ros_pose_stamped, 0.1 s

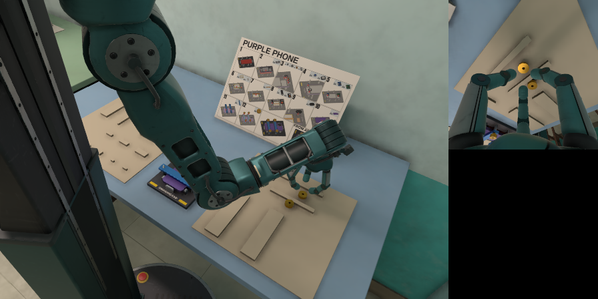R 452 211 58, -1 0 -100, -25 -97 0, 30, tips 0 -23 152, 20 12 153, -20 12 153. Base. Camera 212 -382 719, 0 73 -68, 100 5 6
pose: {position: {x: 0.4516, y: 0.2107, z: 0.0578}, orientation: {x: -0.992, y: 0.128, z: 0.004, w: 0.000}}
gripper: {position: 0.0299}
thumb: {thumb_x: 0.0000, thumb_y: -0.0229, thumb_z: 0.1522}
index: {index_x: 0.0204, index_y: 0.0118, index_z: 0.1529}
middle: {middle_x: -0.0202, middle_y: 0.0117, middle_z: 0.1526}
base: {forward: 0.0000, left: 0.0000, turn_left: 0.000}

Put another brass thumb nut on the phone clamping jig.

pose: {position: {x: 0.4549, y: 0.2108, z: 0.0448}, orientation: {x: -0.990, y: 0.139, z: -0.002, w: 0.000}}
gripper: {position: 0.0300}
thumb: {thumb_x: 0.0000, thumb_y: -0.0231, thumb_z: 0.1523}
index: {index_x: 0.0207, index_y: 0.0119, index_z: 0.1530}
middle: {middle_x: -0.0201, middle_y: 0.0116, middle_z: 0.1528}
base: {forward: -0.0001, left: 0.0000, turn_left: 0.000}
